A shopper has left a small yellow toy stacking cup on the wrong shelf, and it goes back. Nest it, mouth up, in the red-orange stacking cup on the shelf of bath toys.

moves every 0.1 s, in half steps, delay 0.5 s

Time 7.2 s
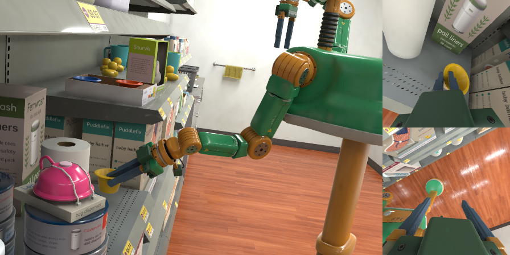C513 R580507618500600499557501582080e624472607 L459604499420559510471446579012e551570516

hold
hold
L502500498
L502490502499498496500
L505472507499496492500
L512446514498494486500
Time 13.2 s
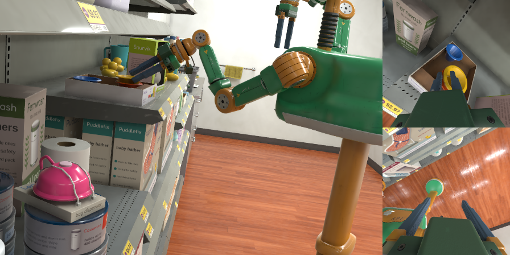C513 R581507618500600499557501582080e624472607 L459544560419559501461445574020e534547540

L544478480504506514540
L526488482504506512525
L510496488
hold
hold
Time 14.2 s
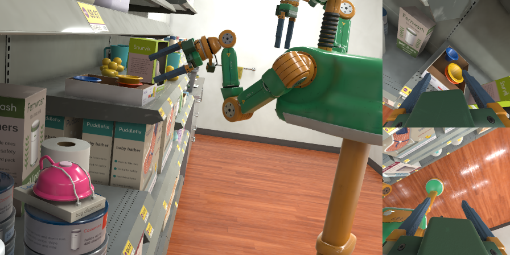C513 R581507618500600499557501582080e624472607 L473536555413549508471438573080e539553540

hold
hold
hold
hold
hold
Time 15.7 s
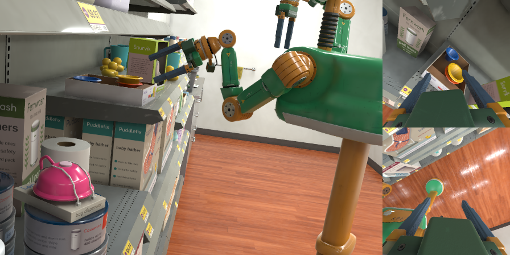C513 R581507618500600499557501582080e624472607 L473536556413550507471439573080e539553540

done
